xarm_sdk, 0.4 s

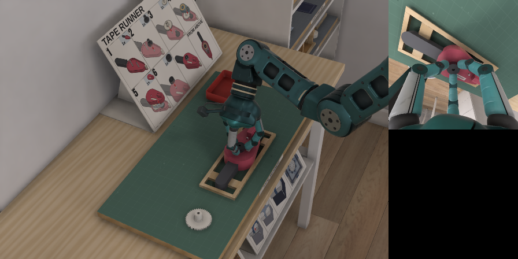R 498 31 77, 0 0 -100, 31 -95 0, 22, tips 0 -19 152, 17 10 152, -18 10 152. Camera -172 821 1098, 53 -50 -68, -71 -70 -3
arm.set_servo_cartesian([497.8, 31.2, 76.7, 180.0, -0.2, 17.8])
arm.set_gripper_position(128)
arm.move_thumb(0.0, -18.9, 152.4)
arm.move_index(16.6, 9.6, 152.5)
arm.move_middle(-17.5, 10.1, 152.4)

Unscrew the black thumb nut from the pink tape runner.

arm.set_servo_cartesian([497.4, 30.7, 77.1, 179.8, -0.2, 20.0])
arm.set_gripper_position(159)
arm.move_thumb(0.0, -22.2, 151.7)
arm.move_index(19.4, 11.3, 152.0)
arm.move_middle(-19.9, 11.6, 151.7)
